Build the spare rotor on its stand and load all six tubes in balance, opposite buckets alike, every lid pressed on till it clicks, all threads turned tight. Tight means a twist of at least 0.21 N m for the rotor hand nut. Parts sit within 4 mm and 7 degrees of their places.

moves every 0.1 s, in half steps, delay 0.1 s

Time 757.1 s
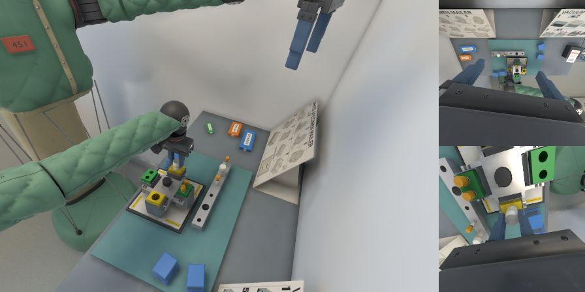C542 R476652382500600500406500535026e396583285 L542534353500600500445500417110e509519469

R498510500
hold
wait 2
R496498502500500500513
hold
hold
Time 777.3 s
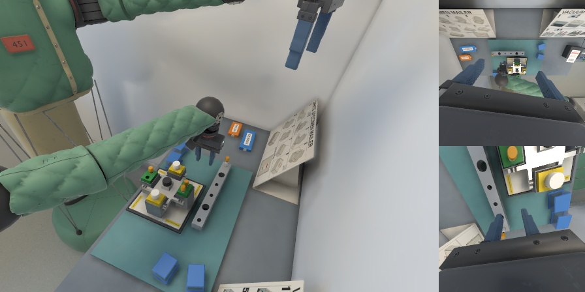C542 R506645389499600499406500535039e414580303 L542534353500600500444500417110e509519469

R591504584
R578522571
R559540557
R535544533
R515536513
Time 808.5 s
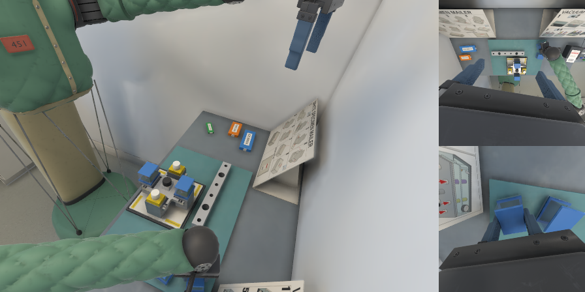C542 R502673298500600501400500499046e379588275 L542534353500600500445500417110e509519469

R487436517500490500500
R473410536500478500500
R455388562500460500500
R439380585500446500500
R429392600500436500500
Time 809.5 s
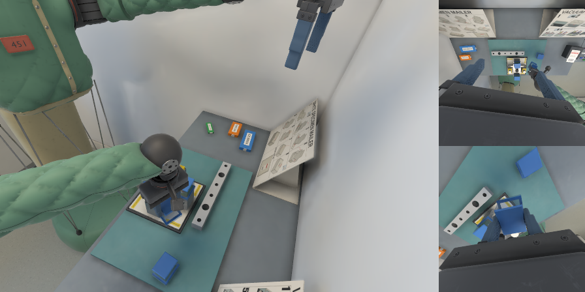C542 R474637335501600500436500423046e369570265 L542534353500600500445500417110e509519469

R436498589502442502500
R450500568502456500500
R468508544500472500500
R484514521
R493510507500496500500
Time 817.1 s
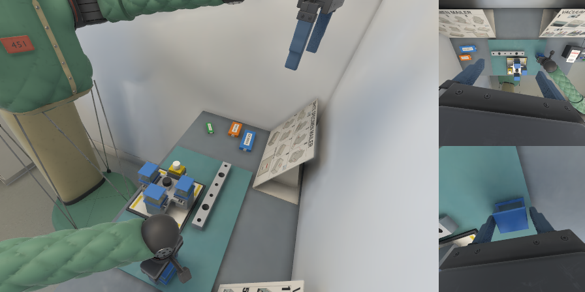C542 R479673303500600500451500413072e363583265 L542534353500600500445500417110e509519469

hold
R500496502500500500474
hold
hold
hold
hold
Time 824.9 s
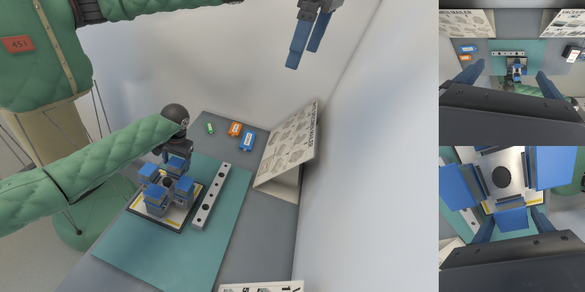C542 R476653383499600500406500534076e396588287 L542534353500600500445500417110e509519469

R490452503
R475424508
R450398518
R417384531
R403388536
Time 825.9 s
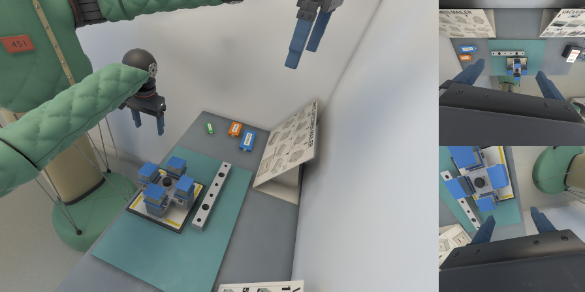C542 R453618391500600500406500535076e394574281 L542533353500600500445500417110e509519469

hold
hold
R496496502
hold
hold
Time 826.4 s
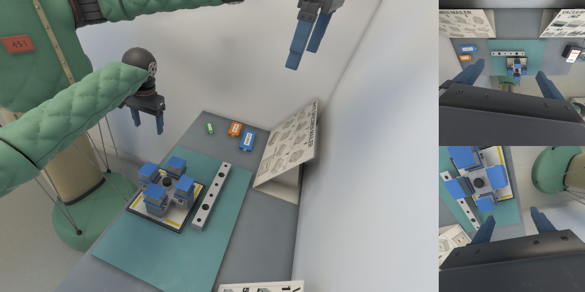C542 R452618391500600500406500535076e394573281 L542534353500600500444500417110e509519469

hold
R498498502
hold
hold
hold
hold
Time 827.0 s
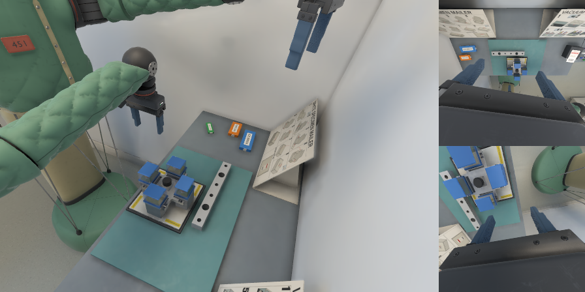C542 R453618392500600500406500535076e394573281 L542534353500600500445500417110e509519469

hold
hold
hold
hold
hold
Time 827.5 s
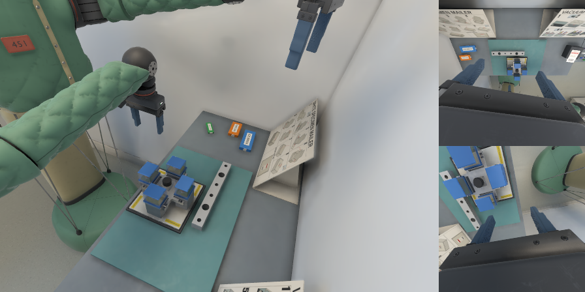C542 R453618392500600500406500535076e394573281 L542534353500600500445500417110e509519469

done
